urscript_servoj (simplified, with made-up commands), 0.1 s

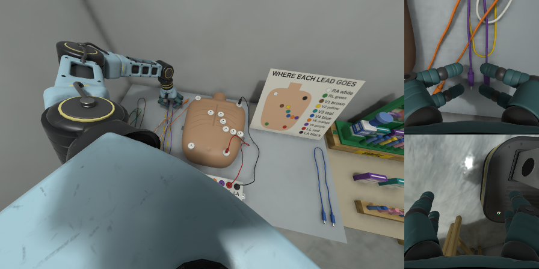R joints -44 7 0 60 -164 19 76, -52 -290 510, -5 0 -100, -5 100 0, 112, tips 19 -66 131, 19 66 131, -19 66 131, -19 -66 131. L joints 62 76 -96 77 94 -60 -54, 388 510 807, -7 -5 -100, -60 80 0, 21, tips 19 18 109, 19 -19 109, -19 -19 109, -19 19 109. Torso joints 757. Base. Head 40 62. Camera 99 43 1438, 36 30 -88, 64 -77 0
right: servoj([-0.7639, 0.1202, -0.0002, 1.0385, -2.8614, 0.3305, 1.3295])
right: rq_move(0)
right: set_thumb([0.019, -0.066, 0.131])
right: set_index([0.019, 0.066, 0.131])
right: set_middle([-0.019, 0.066, 0.131])
right: set_ring([-0.019, -0.066, 0.131])
left: servoj([1.0784, 1.3248, -1.6801, 1.3394, 1.6441, -1.0397, -0.9397])
left: rq_move(207)
left: set_thumb([0.019, 0.018, 0.109])
left: set_index([0.019, -0.019, 0.109])
left: set_middle([-0.019, -0.019, 0.109])
left: set_ring([-0.019, 0.019, 0.109])
set_torso([0.757])
set_base([0.000, 0.000, 0.0000])
set_head([0.6992, 1.0822])

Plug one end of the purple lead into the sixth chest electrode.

left: servoj([1.0491, 1.1773, -1.6621, 1.0763, 1.8081, -1.1884, -1.0905])
left: rq_move(215)
left: set_thumb([0.019, 0.017, 0.108])
left: set_index([0.019, -0.017, 0.108])
left: set_middle([-0.019, -0.016, 0.108])
left: set_ring([-0.019, 0.017, 0.108])
